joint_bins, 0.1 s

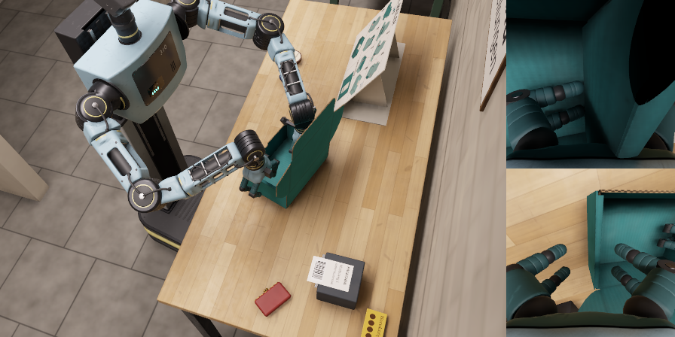R joints 59 28 -57 91 65 -101 -30, 501 -107 913, 1 10 -99, 13 99 10, 60, tips 19 -38 120, 19 38 120, -19 38 120, -19 -38 120. L joints 71 24 -91 71 71 -81 -48, 536 146 793, 2 12 -99, 13 98 12, 19, tips 19 20 109, 19 -15 104, -19 -15 104, -19 20 109. Torso joints 689. Base. Camera 931 -696 2119, -33 43 -84, 87 47 -10

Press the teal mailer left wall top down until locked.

128 128 128 128 128 128 128 137 128 128 128 128 128 128 128 128 128 128 128 128 129 129 129 131 129 127 129 81 128 128 128 128 126 129 128 126 128 128 129 128 128 128 128 128
